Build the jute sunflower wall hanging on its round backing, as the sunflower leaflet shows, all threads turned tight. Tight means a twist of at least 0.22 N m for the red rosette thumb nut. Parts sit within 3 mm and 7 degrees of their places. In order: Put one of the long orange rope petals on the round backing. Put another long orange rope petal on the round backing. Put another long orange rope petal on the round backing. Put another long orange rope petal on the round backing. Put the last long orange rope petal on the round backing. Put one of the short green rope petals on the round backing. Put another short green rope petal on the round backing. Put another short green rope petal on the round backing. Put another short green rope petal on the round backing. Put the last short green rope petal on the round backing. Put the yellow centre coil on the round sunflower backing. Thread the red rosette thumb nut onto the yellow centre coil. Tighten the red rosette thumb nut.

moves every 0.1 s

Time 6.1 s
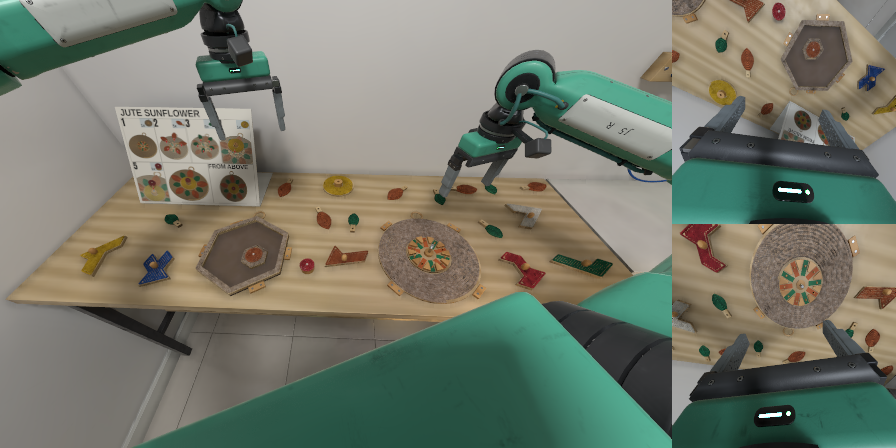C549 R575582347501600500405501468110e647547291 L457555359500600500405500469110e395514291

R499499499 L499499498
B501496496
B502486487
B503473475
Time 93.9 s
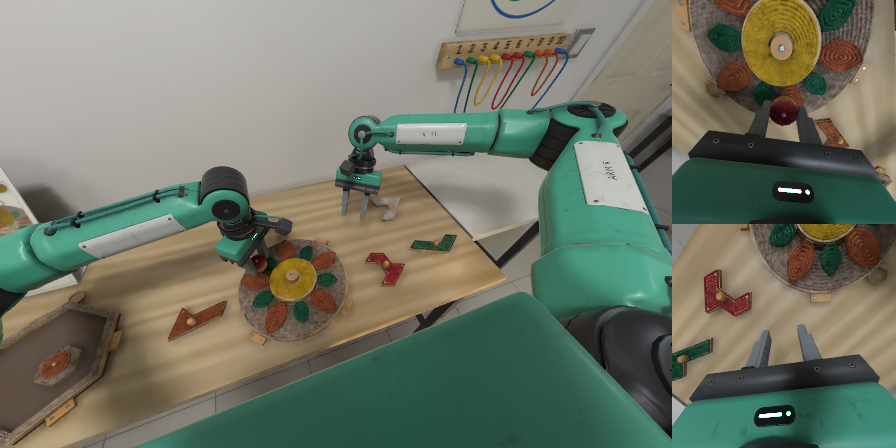C549 R512612353490594468405500530040e604547338 L456615317499600499465499406038e369570281

L529500501
L521502500
L514502499
L508501498
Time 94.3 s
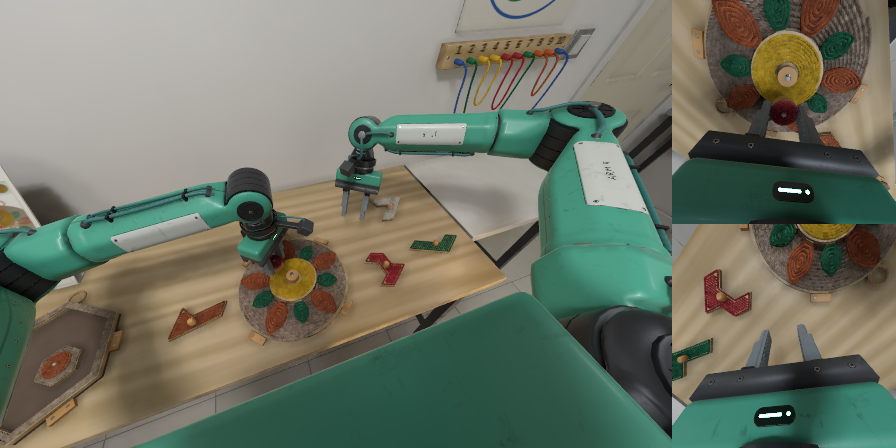C549 R512612353490594468405500530040e604547338 L464615317499600500465500406038e377571288

L504500499
L502500499
hold
hold
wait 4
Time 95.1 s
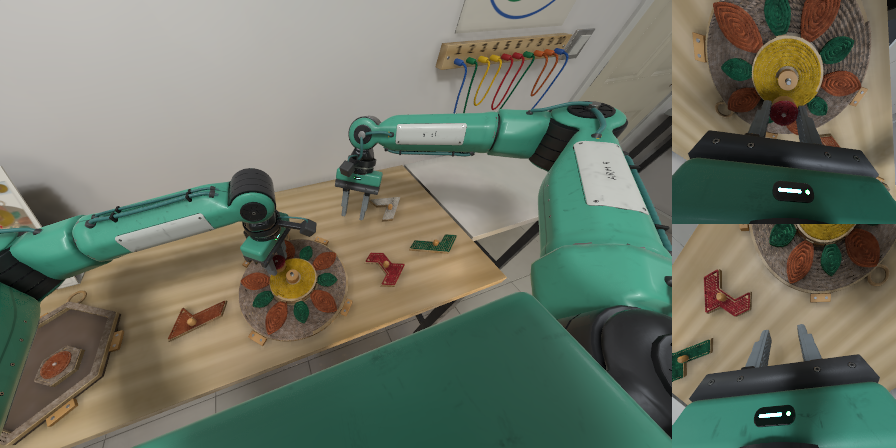C549 R512612353490594468405500530040e604547338 L465616317500600500465500406038e378572288

L504499497
L509499495
L514500493
L516501492
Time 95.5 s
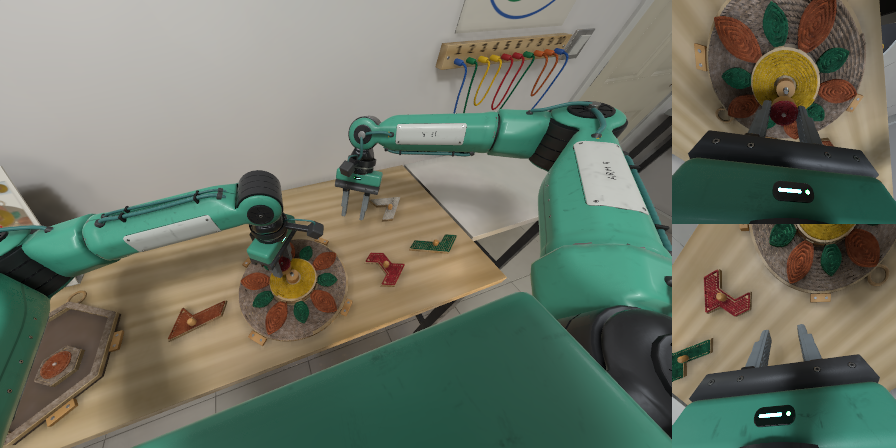C549 R512612353490594468405500530040e604547338 L468616316500600500465500406038e380572290

L514502493
L509503495
L504505497
L501506499501500499500
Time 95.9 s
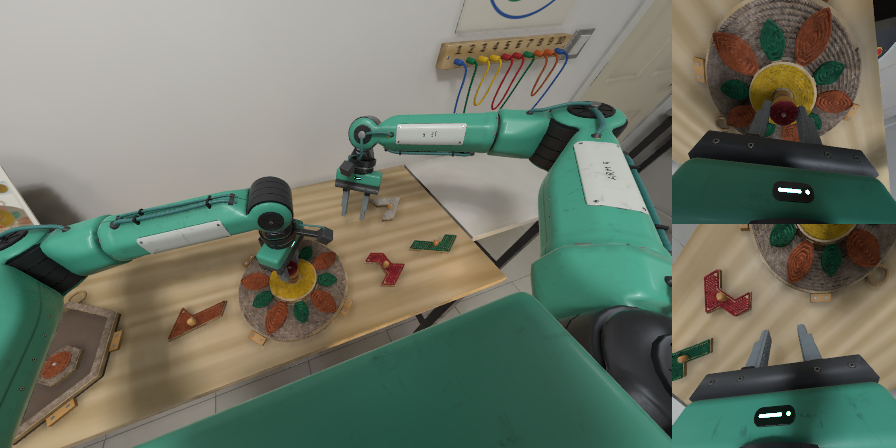C549 R512612353490594468405500530040e604547338 L472618314499600500465499406038e383573292

L500505499
L500504499
L500504499
L499503499
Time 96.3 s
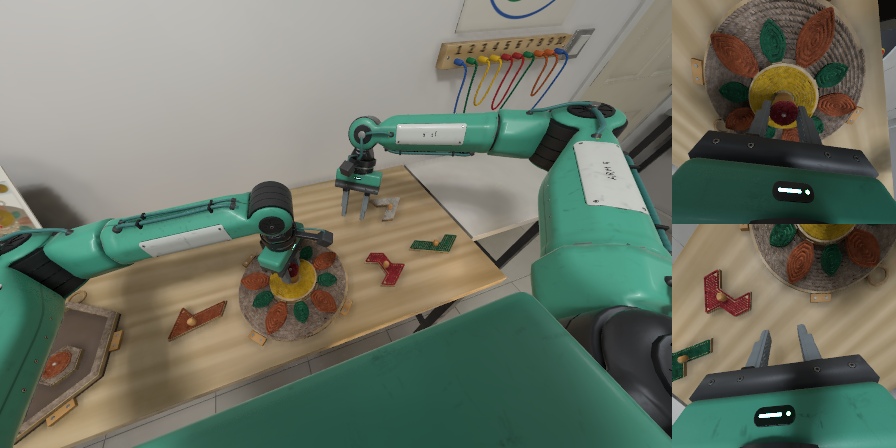C549 R512612353490594468405500530040e604547338 L473620314500600500465500406038e383575292

hold
hold
L499500499500507500490
L499500499500516500500
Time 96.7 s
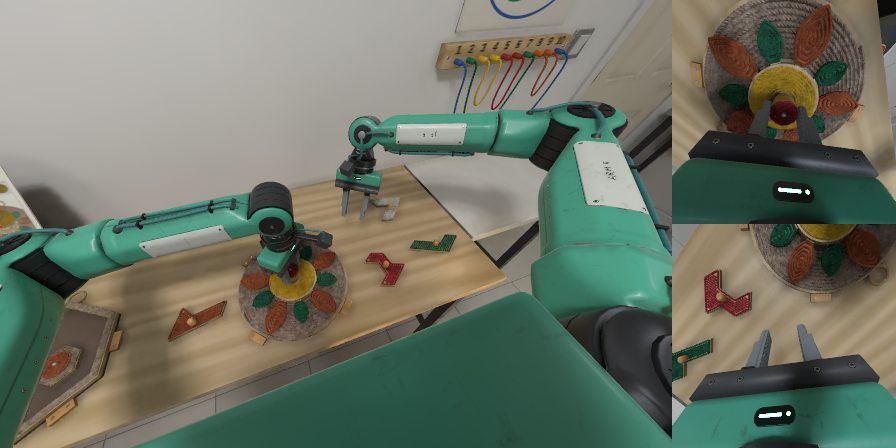C549 R512612353490594468405500530040e604547338 L473620314500600500459500409038e383575292

L499501499501534500500
L499501499501550500500e499491501
L500501499501558500500
L500501499501560500500
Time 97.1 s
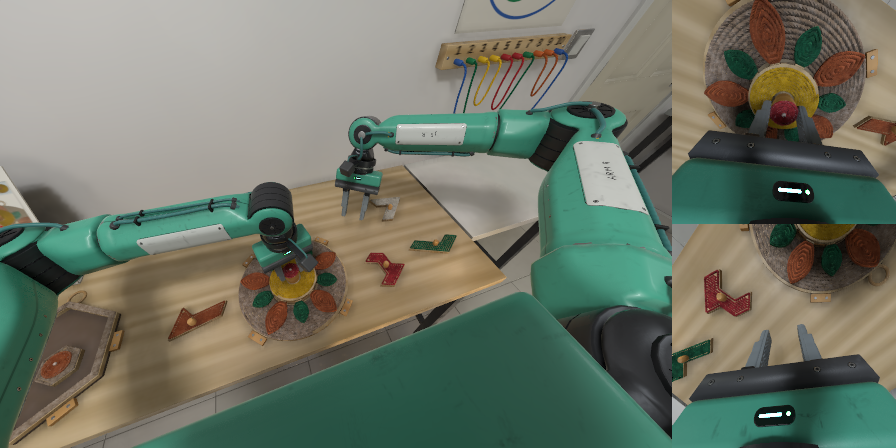C549 R512612353490594468405500530040e604547338 L473620314500600500410500457038e383572292

L500501499500560500500
L500501499500560500500e499492501
L500501499500560500500
L500501499501560500500
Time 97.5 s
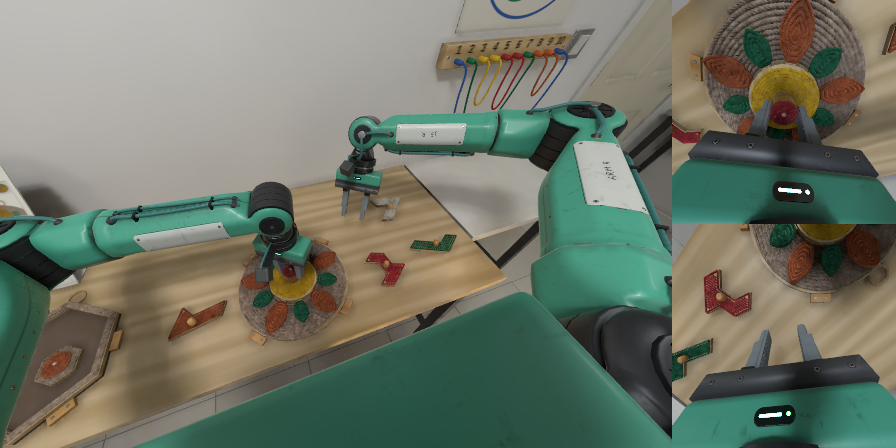C549 R512612353490594468405500530040e604547338 L473620314500600500405500531038e383568293

L500501499501561499500
L501501499500561499500e501493501
L501501499500560500500
L501501499500560500500
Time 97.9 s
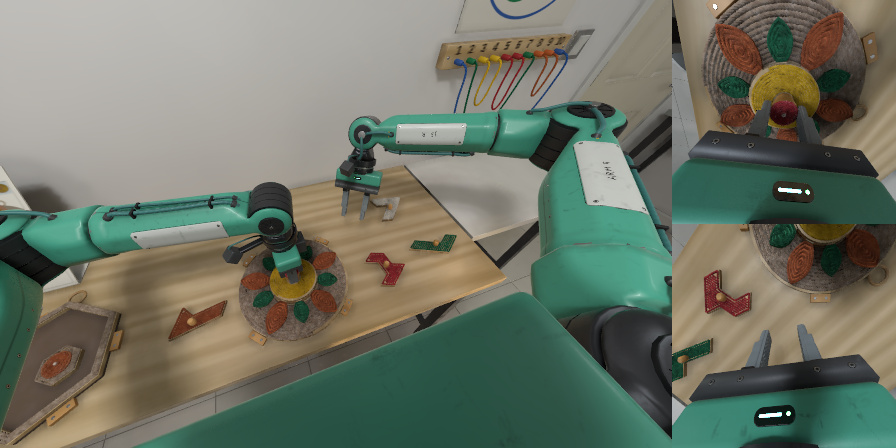C549 R512612353490594468405500530040e604547338 L473620314500600500472500596038e383565293

L501501499500561500500
L501501499500561500500e500494501
L501501498500560500500
L501501498501560500500
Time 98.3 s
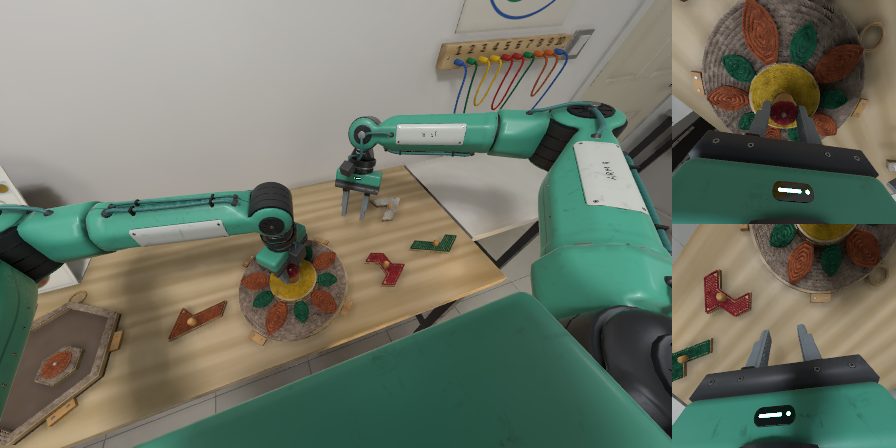C549 R512612353490594468405500530040e604547338 L473620314500600500555500583038e383563293

L501501498500560499500
L501501498500561499500e499495500
L501501498500560499500
L500501498500560500500
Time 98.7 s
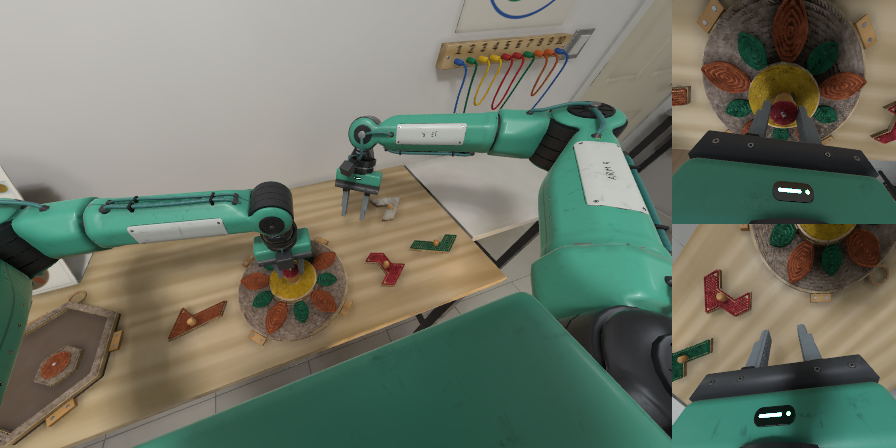C549 R512612353490594468405500530040e604547338 L473620314500600500599500512038e383560293

L500501498501561500500
L500501498500561499500
L500501498500560499500e500495500
L500501498500557500500
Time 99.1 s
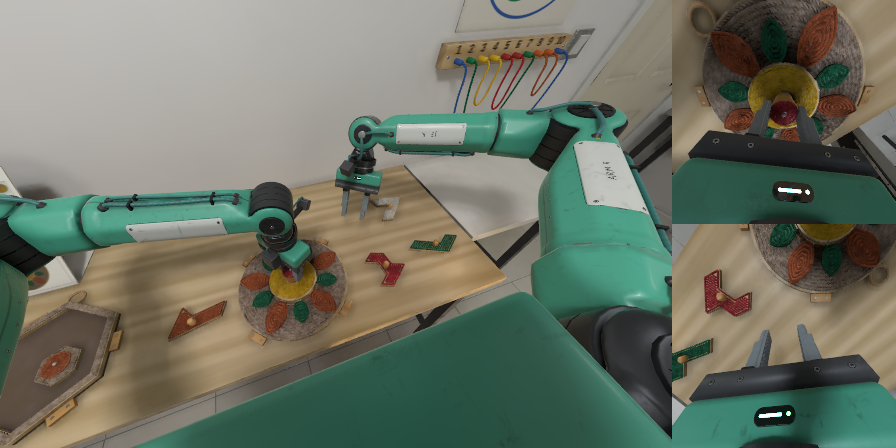C549 R512612353490594468405500530040e604547338 L473620314500600500580500440038e383559294

L500501498500545500500
L500501498500530500500
L499501498500515500500
hold
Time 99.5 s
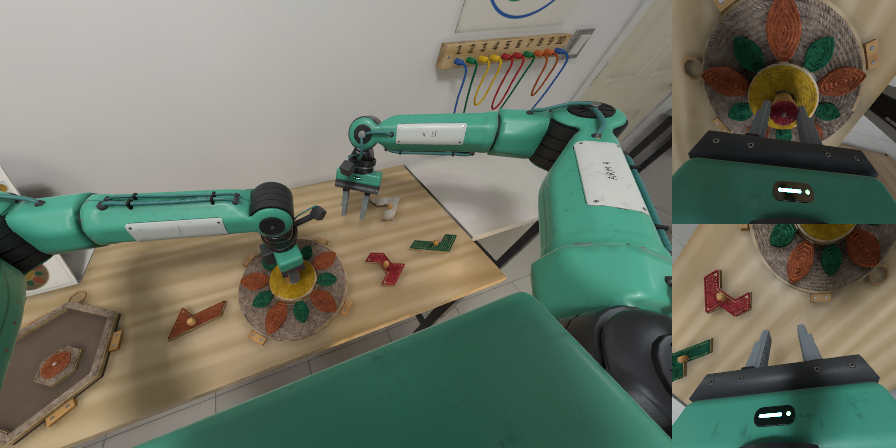C549 R512612353490594468405500530040e604547338 L473620314500600500543500410038e383558294

L499501498500501500500
hold
L499499499
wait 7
L499499499500499500510
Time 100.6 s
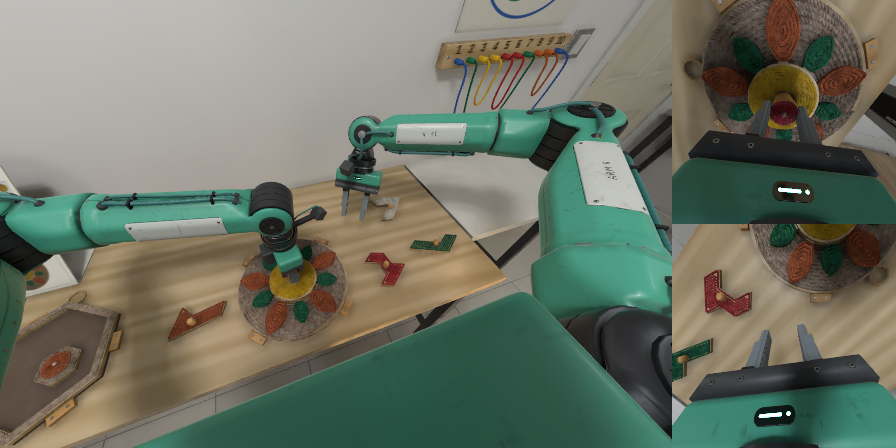C549 R512612353490594468405500530040e604547338 L473620314500600500543500410038e383558294

L499500498500493500509
L500501498500484500500
L500501498500467500500
L500500499500452500500
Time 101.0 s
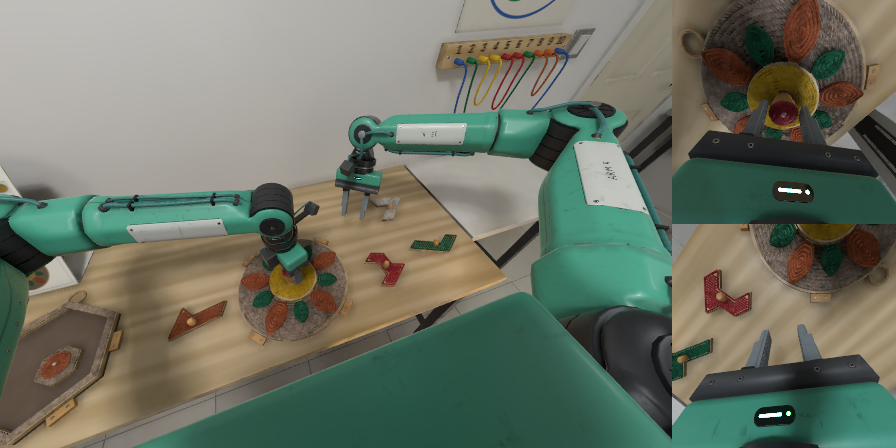C549 R512612353490594468405500530040e604547338 L473621314500600500571500430047e383559294

L500499499500444500500
L500499499500442500500e498504499
L500499499500442500500
L500500499500442500500
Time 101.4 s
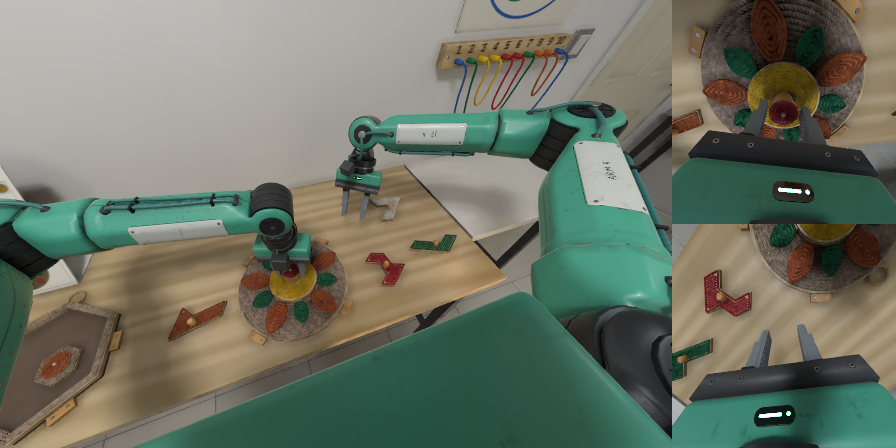C549 R512612353490594468405500530040e604547338 L473621314500600500600500505047e383561293

L500500499500442500500e498504499
L499499499500442500500
L499498499500443500500
L499499498500443500500
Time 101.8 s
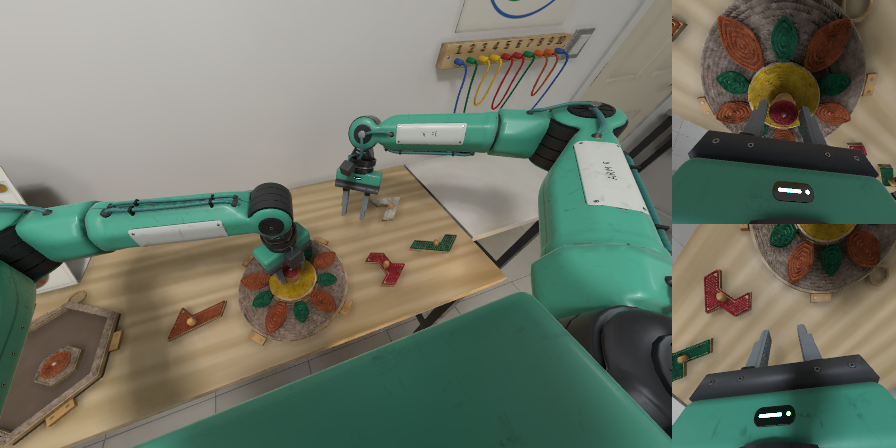C549 R512612353490594468405500530040e604547338 L473621314501600500563500578047e382562293

L500500498500442500500
L500500499499442500500e501505500
L500499499499442500500
L499499499500442500500
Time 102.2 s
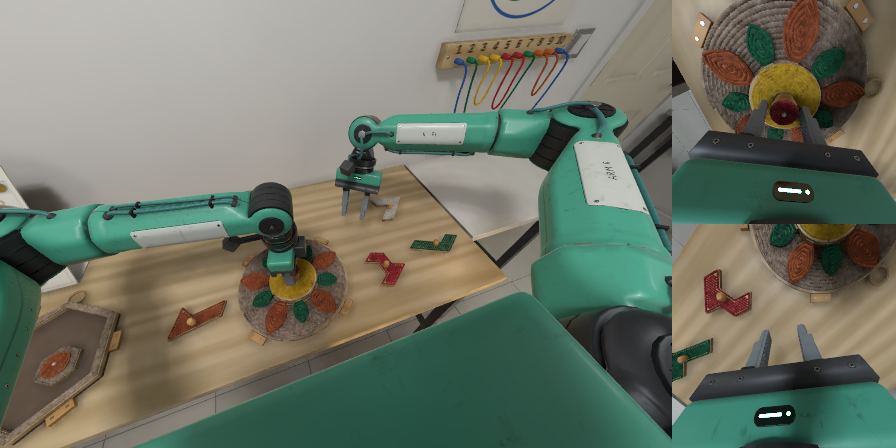C549 R512612353490594468405500530040e604547338 L473621314500600500484500599047e382565293

L499499499500442500500
L499499499500442500500
L500500499499443500500e502506500
L500500499499443500500
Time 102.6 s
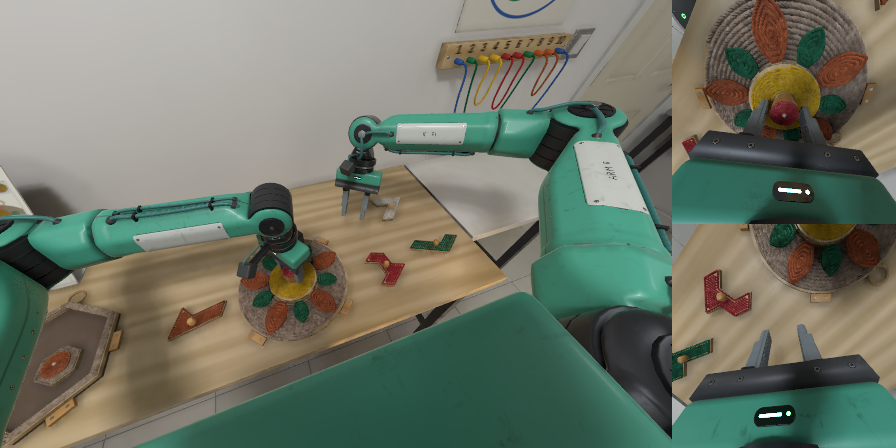C549 R512612353490594468405500530040e604547338 L473621314500600500416500554047e382568293

L500499499500442500500
L499499498500442500500
L499500498500442500500e501506499
L499499499500442500500
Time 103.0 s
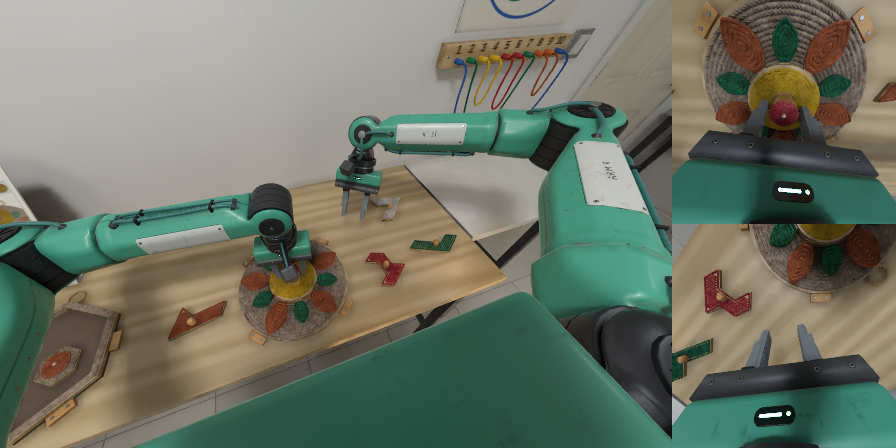C549 R512612353490594468405500530040e604547338 L473621314500600500404500474047e383571292

L500499499500442500500
L500499499500442500500
L500500499500443500500
L500499499500445500500e501507499
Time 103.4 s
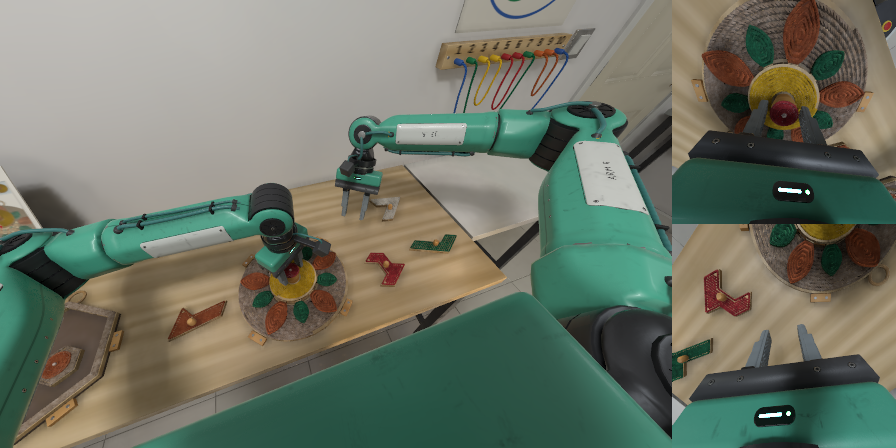C549 R512612353490594468405500530040e604547338 L473621314500600500454500411047e383575292

L500500498500456500500
L499499499500471500500
L499499499500486500500
hold
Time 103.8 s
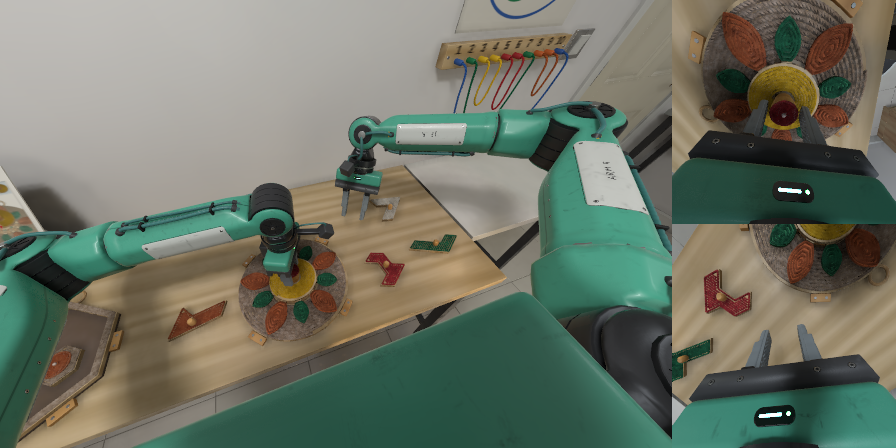C549 R512612353490594468405500530040e604547338 L473621314500600500490500401047e384577291

hold
L500500499500507500473
L500500499500516500500
L500499499500532500500
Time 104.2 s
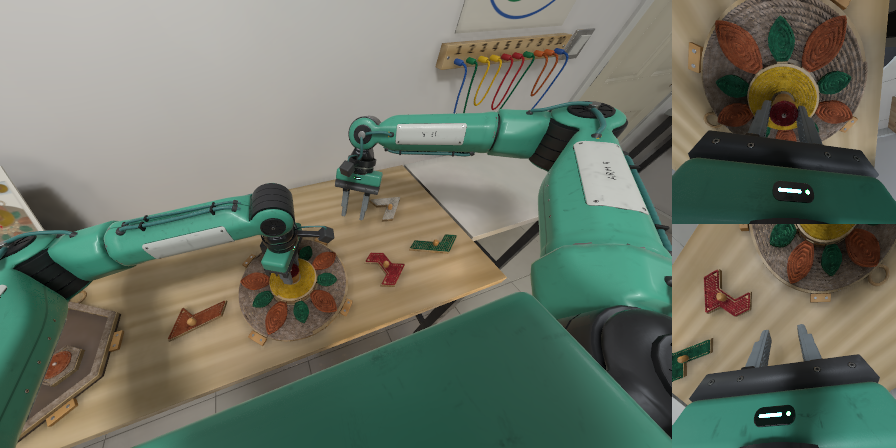C549 R512612353490594468405500530040e604547338 L473621314500600500474500403038e384576292

L500499499500547499500
L500499499500555499500e498490501
L500499499501557500500
L500499499501557500500
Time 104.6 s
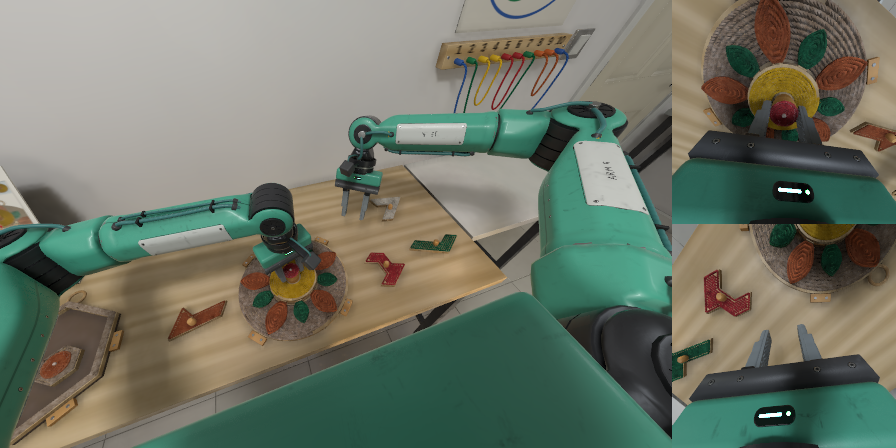C549 R512612353490594468405500530040e604547338 L473621314500600500413500450038e383572292

L500499499501556500500
L500499499500556499500
L500499499500556499500e497491500
L500499499501556499500
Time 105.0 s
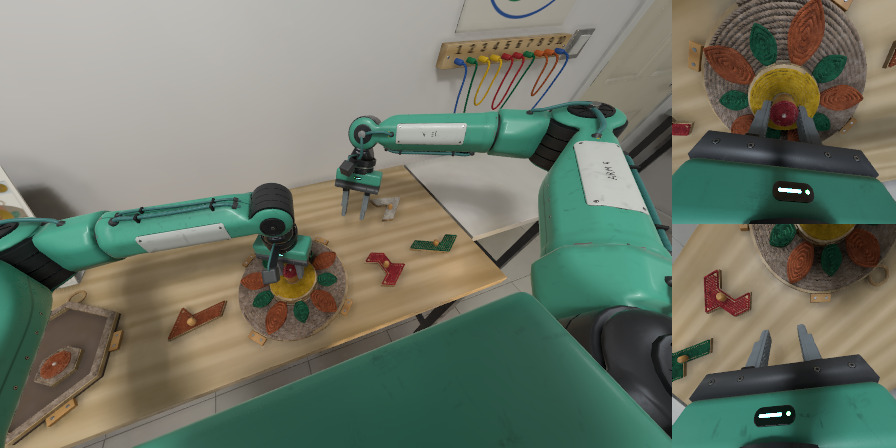C549 R512612353490594468405500530040e604547338 L473621314500600500404500529038e383569293

L500499499501556499500
L500499499500556499500
L500499499500557500500
L500499499500556499500e499494500
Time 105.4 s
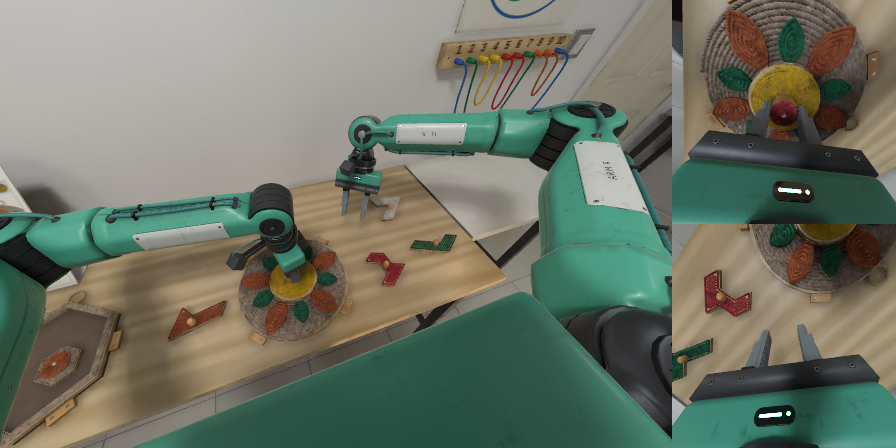C549 R512612353490594468405500530040e604547338 L473621314500600500455500589038e383567293

L500499499500556499500
L500499499500557500500
L500499499500557500500
L500499498500556500500e501494501
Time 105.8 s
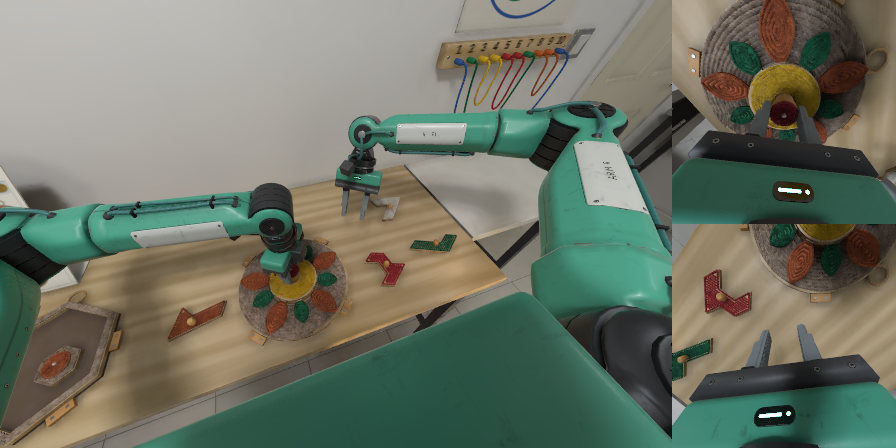C549 R512612353490594468405500530040e604547338 L473621314500600500525500597038e383564293

L500499498500556500500
L500499498500556499500
L500499498500557499500
L500499498500557500500e500493501
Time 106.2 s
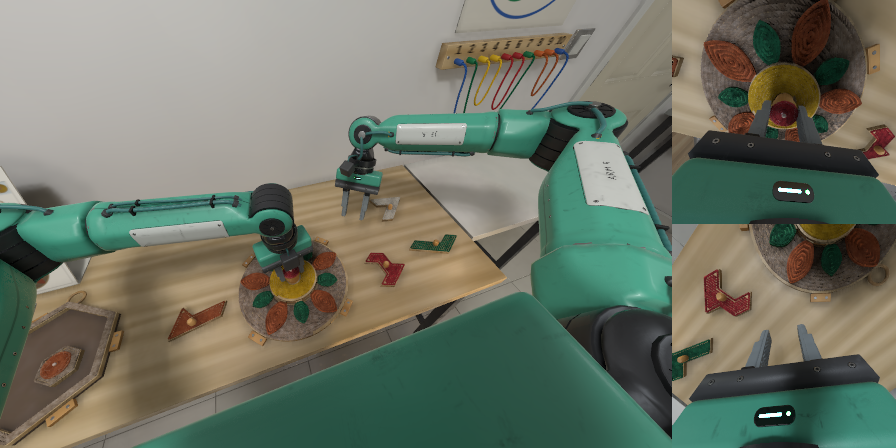C549 R512612353490594468405500530040e604547338 L473621314500600500592500539038e383562293

L500499498501556500500
L500499498501556499500
L500499498500554499500
L500499499500542500500
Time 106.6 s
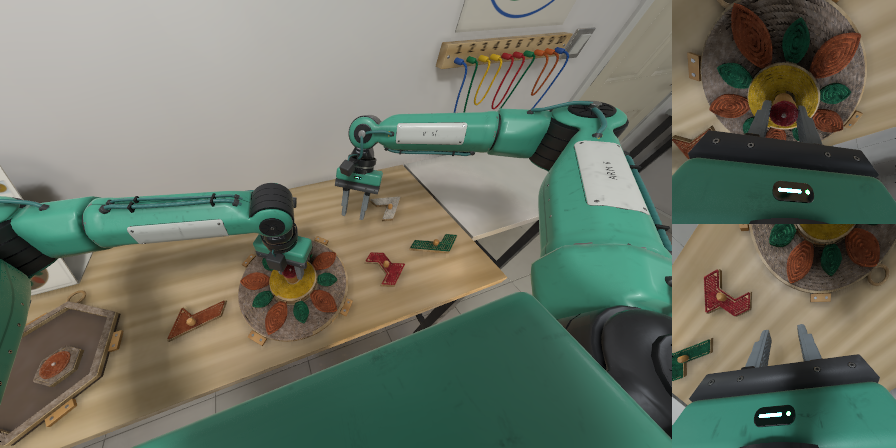C549 R512612353490594468405500530040e604547338 L473621314500600500593500463038e383560293

L500499499500528500500
L500499499500514499500
L499499499500505499500
hold
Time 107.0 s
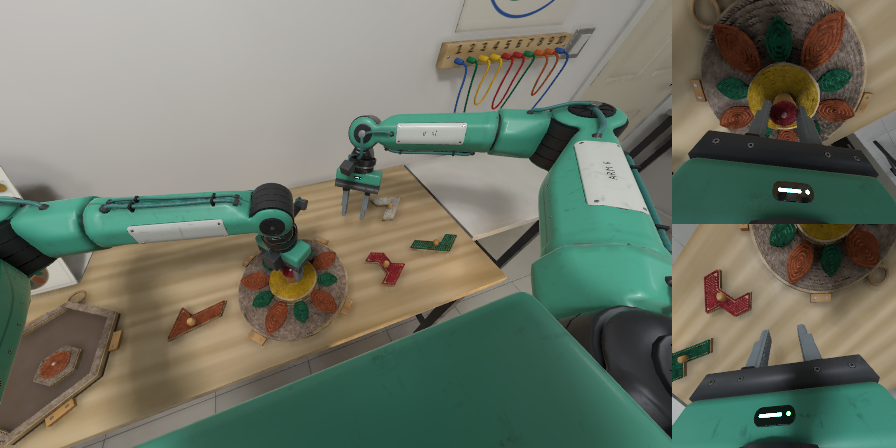C549 R512612353490594468405500530040e604547338 L473621314500600500584500446038e383560294

hold
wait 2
L500499499500493500510
L500499499500484500509e499498500
L500499499500467499500
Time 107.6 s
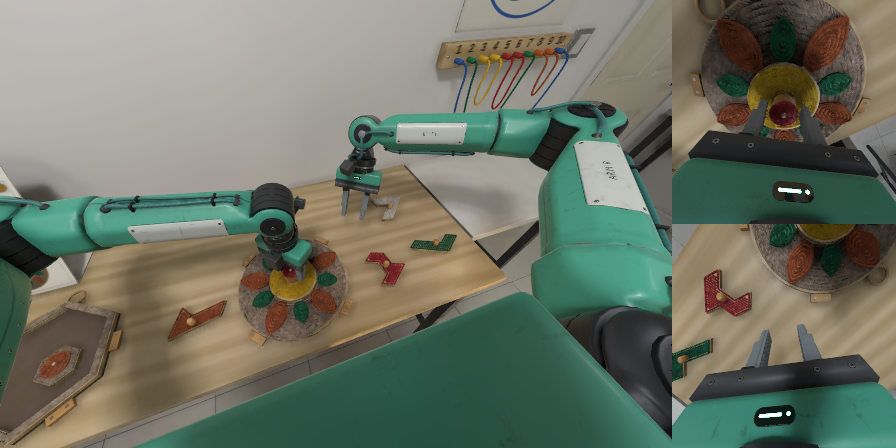C549 R512612353490594468405500530040e604547338 L473621314500600500588500452048e383559294

L499499499500453499500
L499499498500446500500
L499499498500444500500
L500500498500443500500e501504500
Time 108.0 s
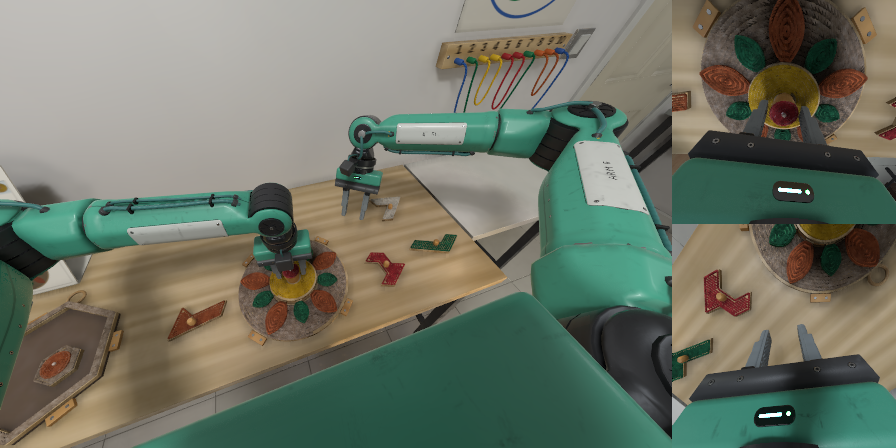C549 R512612353490594468405500530040e604547338 L473621314500600500596499527047e382561293

L500500499499444500500
L500499499499444500500
L499499499500444500500
L499499499500444500500
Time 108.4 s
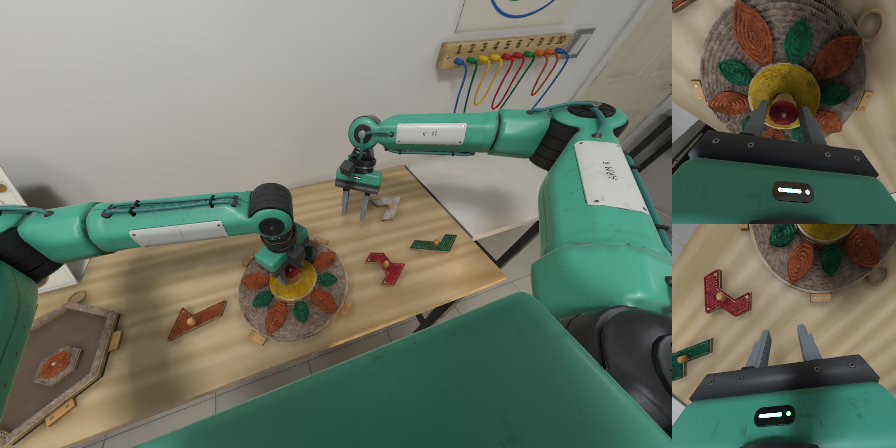C549 R512612353490594468405500530040e604547338 L473621314500600500546500589047e382563293

L500500499500444500500e501504500
L500500499500444500500
L500499499500443500500
L499499498499444500500
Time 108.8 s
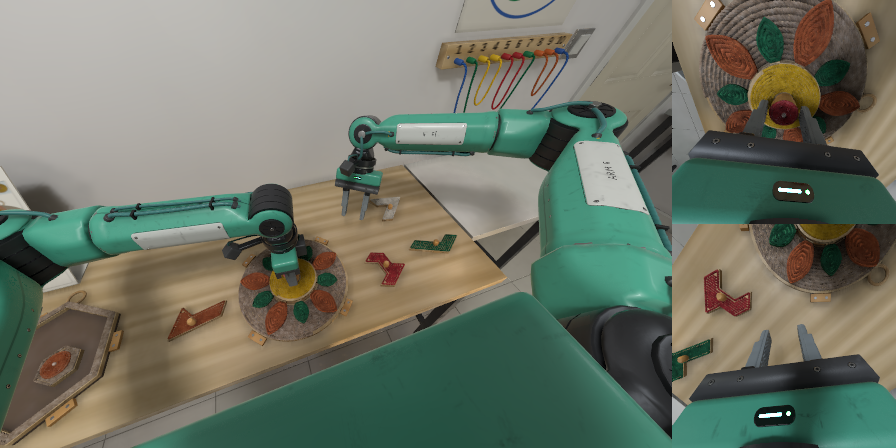C549 R512612353490594468405500530040e604547338 L473621314500600501477499597047e382566293

L499499499499444500500
L499500499499444500500e500505499
L500499499500444500500
L500499499500444500500
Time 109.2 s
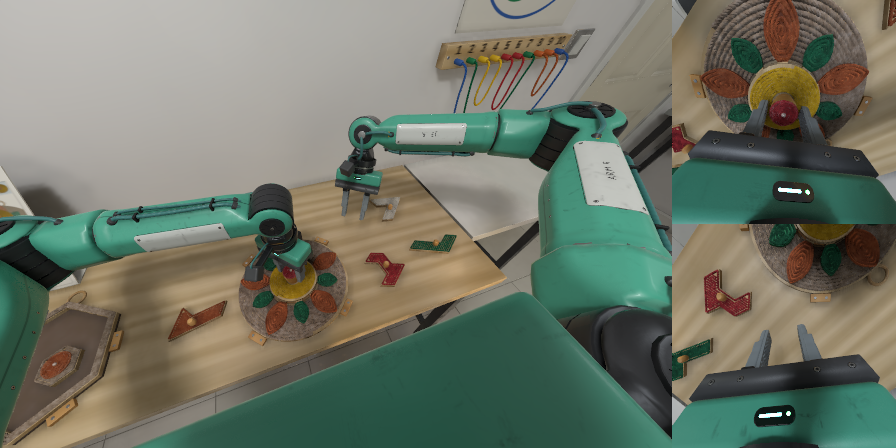C549 R512612353490594468405500530040e604547338 L473621314500600500413500550047e383568292

L500499498500444500500
L499500499500443500500
L499499499500443500500e500506499
L500499499500444500500
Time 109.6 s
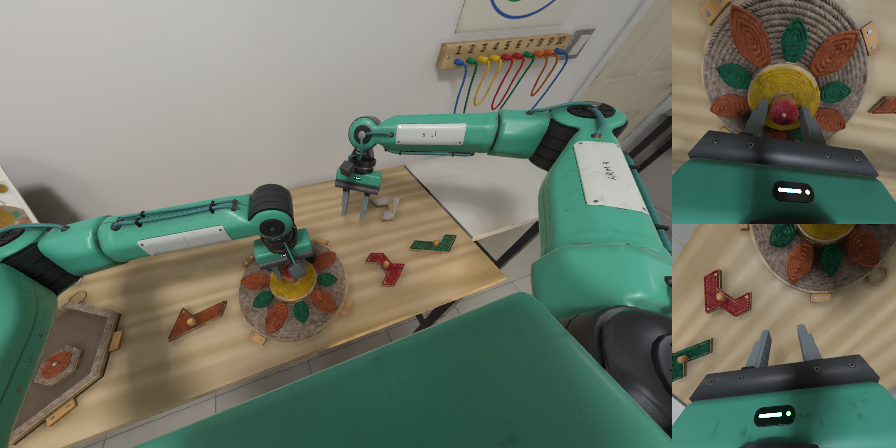C549 R512612353490594468405500530040e604547338 L473621314500600500408500461047e383572292

L500499498500444500500
L500500498500444500500
L499499499500446500500e500509498
L500499499500458500500
